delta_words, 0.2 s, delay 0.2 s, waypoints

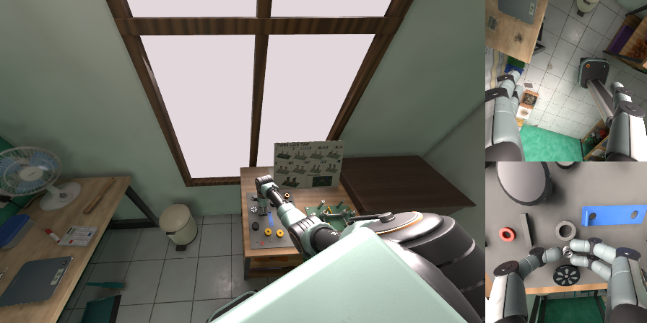R 105 854 441, 1 100 -7, 10 -7 -99, 10, tips 0 -15 129, 12 13 130, -12 13 131. L -553 341 26, 0 100 2, 90 -1 43, 126, tips 0 75 145, 12 -74 147, -12 -74 147. Base. Head -26 46. Camera 862, 0 72 70, 100 0 0

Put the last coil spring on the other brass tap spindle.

R down 1 cw 1 close 10t500503500i500492500m500495500 L right 0 tipaway 0 B500500500 E503500
